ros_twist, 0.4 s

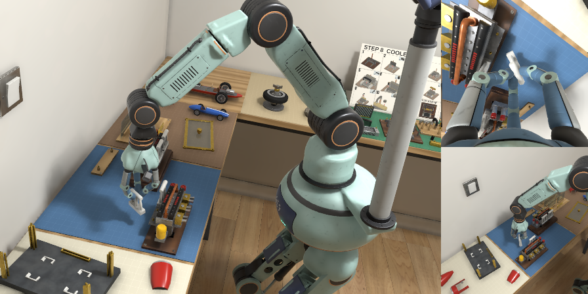R 503 23 108, 1 0 -100, 92 -39 1, 7, tips 0 -10 145, 14 9 147, -7 1 143. Base. Camera 589 962 851, -25 -81 -52, -97 21 14

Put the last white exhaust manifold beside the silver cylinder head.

twist: {linear: {x: -0.035, y: 0.028, z: 0.030}, angular: {x: 0.02, y: 0.00, z: -0.69}}
gripper: {position: 0.000}
thumb: {thumb_x: 0.000, thumb_y: 0.000, thumb_z: 0.000}
index: {index_x: 0.000, index_y: 0.000, index_z: 0.000}
middle: {middle_x: 0.000, middle_y: 0.000, middle_z: 0.000}
cmd_vel: {linear: {x: 0.000, y: 0.000}, angular: {z: 0.000}}
